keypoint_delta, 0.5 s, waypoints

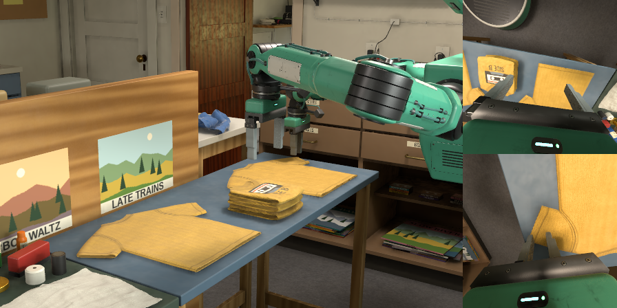R 228 542 2128, 0 100 0, -55 0 -84, 26. L 83 362 1438, 1 100 1, -55 1 -84, 110. Base. Camera 579, 0 25 97, 100 -1 0

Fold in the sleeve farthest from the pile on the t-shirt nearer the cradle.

R500500500 L493540502536519531504474544 B500500500
